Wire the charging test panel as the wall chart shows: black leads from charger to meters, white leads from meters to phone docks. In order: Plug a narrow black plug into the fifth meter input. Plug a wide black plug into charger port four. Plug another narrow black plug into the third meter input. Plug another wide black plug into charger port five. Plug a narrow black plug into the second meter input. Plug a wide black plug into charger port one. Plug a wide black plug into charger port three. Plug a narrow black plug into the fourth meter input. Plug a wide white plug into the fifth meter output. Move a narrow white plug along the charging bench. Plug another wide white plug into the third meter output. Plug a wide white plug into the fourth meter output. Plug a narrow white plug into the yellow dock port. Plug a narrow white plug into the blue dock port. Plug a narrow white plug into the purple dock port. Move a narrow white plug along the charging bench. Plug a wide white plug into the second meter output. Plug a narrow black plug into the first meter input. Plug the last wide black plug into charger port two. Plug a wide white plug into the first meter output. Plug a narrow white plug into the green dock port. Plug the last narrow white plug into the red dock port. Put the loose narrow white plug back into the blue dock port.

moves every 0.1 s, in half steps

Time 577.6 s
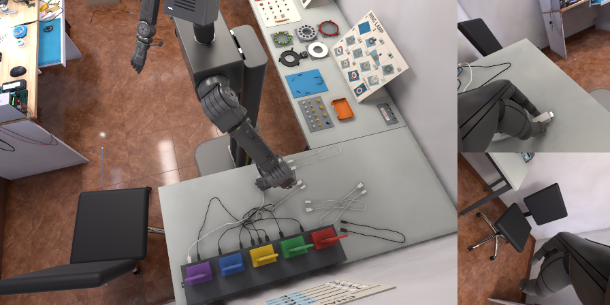C568 R382765474457590504489500401015t513520605i513559605m506537562r492534555l482533550e428669536 L535827345490594532595500530004t513474605i513452607m506463562r492467555l482468549e538720322

Lt501487495i502514494m500500497r500500497l501499498
Lt501490497i502510496
Lt500494498i501505498m500500497r500500498l500500498
Lm500500497r500500498l500500498
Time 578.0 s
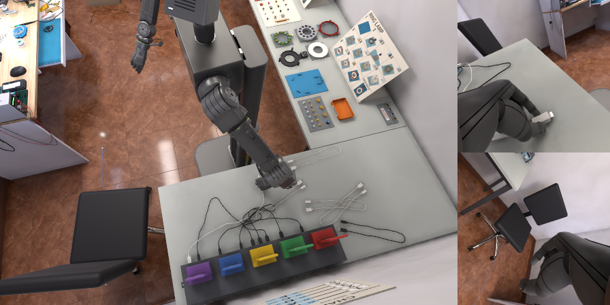C568 R383765474457590504489500401015t513520605i513559605m506537562r492534555l482533550e428669536 L535827345490594532595500530003t513473604i514452606m506463559r492466553l482467547e538720322

Lr500500498
L498484500500492500500m500500498l500499498
L494464501500484500500
L470450512500468500500t501494499i501507498r500499499e507458472
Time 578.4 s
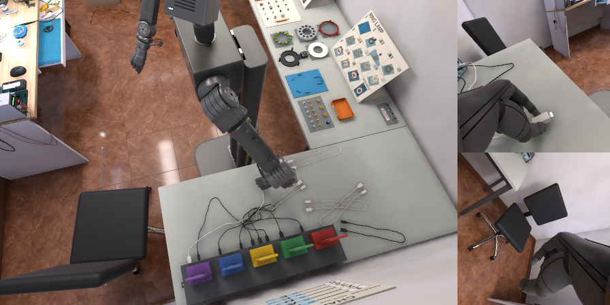C568 R383765474457590504489500401015t513520605i513559605m506537562r492534555l482533550e428669536 L535824346488594532594500535004t513474604i513452606m506463556r492466551l482466545e539718321

L437450522500456500500
L407456534500444500500t501493498
L392460540502440500500t501491498i501509497m500499499r499499499
L384462541500438500500t501490497i501510496m500499498r499499498l500500499
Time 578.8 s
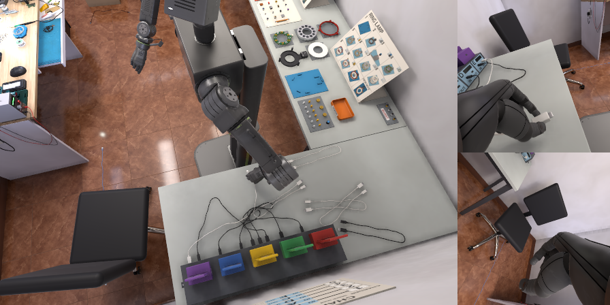C568 R382765474457590504489500401015t513520605i513559605m506537562r492534555l482533550e428669536 L519816351479594526578499563003t513473604i513452606m506463556r492465550l482466545e540712318

L382464541500436502500t502489497i502511496
L382468533500434502500t502488496i502512495m500500498r500499498l500499498
L382474523500432502500t502487496i502513495
L383484505500432502500t502489497i502511496e503546544
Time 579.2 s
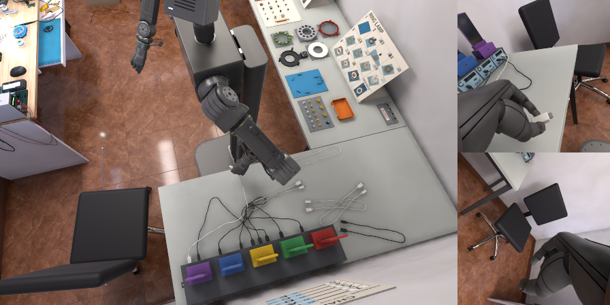C568 R383765474457590504489500401015t513520605i513559605m506537562r492534555l482533550e428669536 L499811356470594516548500588003t512473604i513452606m506462553r491464548l482465543e543714323

L385494486500432500500t502492498i501509497
L389508465500432500500t503494499i501507498e494560562
L396518447500432500500t503493498i501508497m500500501l500501501e500562586
L403528429500432502500t504491498i502510497e498566606
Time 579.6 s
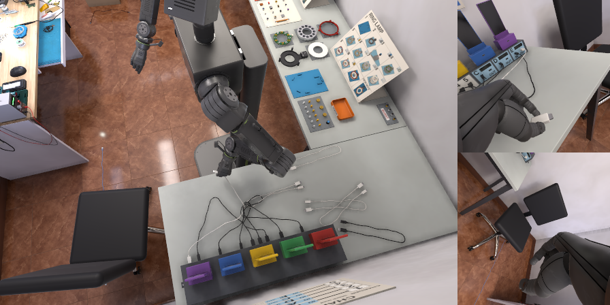C568 R382765474457590504489500401015t513520605i513559605m506537562r492534555l482533550e428669536 L480812349466594503509500600003t512473604i513452606m506462554r492464547l482465543e543724333

L411534420500434502500t504490497i502511496m499500500e486572617
L414538413500436500500t504489497i502512496e465578621
L415538411500436500500t504488496i502514495m500500499l500499499e437584624
L423540417500440500500e416582612
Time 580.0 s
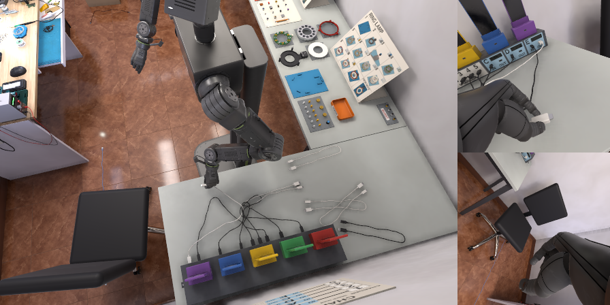C568 R383765474457590504489500401015t513520605i513559605m506537562r492534555l482533550e428669536 L465818334467594491472499596003t512472604i514452606m505462553r491464547l481465543e538737353

L433540429498446500500r500500499e406572580
L454542452498456498500e413556547
L474544472498468498500
L489534488500480500500
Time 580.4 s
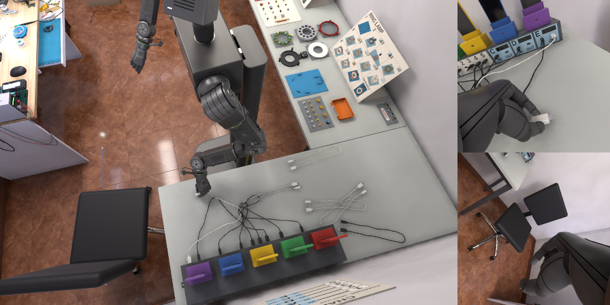C568 R382765474457590504489500401015t513520605i513559605m506537562r492534555l482533550e427669536 L457826327471594483449500586002t512472604i514451606m506462553r492464547l481465543e524747363

L499520496
hold
L502502500t505492498i502511496
hold
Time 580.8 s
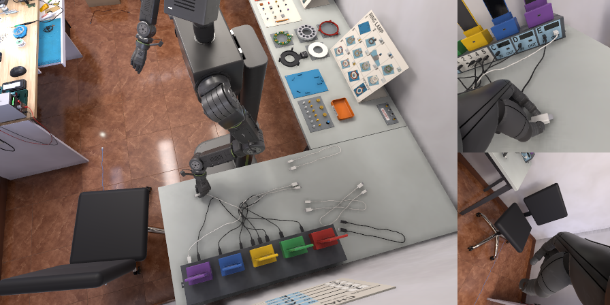C568 R382765474457590504489500401015t513520605i513559605m506537562r492534555l482533550e428669536 L457827326471594482447499585003t512472604i514452606m506462553r492464547l481465543e521748364

Li501511496
Lt502496499i500505498
Lt499500500i499500500
Lt500501500i500499500
